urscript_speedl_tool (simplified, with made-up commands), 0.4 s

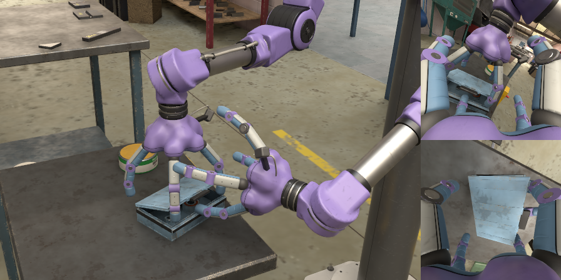R -71 620 978, 1 100 -1, 5 -1 -100, 179, tips 0 -99 179, 98 0 179, 0 99 179, -99 0 179. L 10 538 953, -81 -3 59, 20 -95 23, 195, tips 0 110 179, 110 0 179, 0 -107 179, -110 0 179. Camera 683, 0 45 89, 100 -1 0

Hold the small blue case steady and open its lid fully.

right: speedl(in_tool([-0.013, -0.013, -0.037, 0.03, -0.02, 0.00]), a=5)
right: rq_move(22)
right: set_thumb([0.000, 0.000, 0.000])
right: set_index([0.000, 0.000, 0.000])
right: set_middle([0.000, 0.000, 0.000])
right: set_ring([0.000, 0.000, 0.000])
left: speedl(in_tool([-0.002, -0.004, 0.002, 0.00, 0.00, 0.00]), a=5)
left: rq_move(0)
left: set_thumb([0.000, 0.000, 0.000])
left: set_index([0.000, 0.000, 0.000])
left: set_middle([0.003, -0.008, -0.003])
left: set_ring([0.000, 0.000, 0.000])
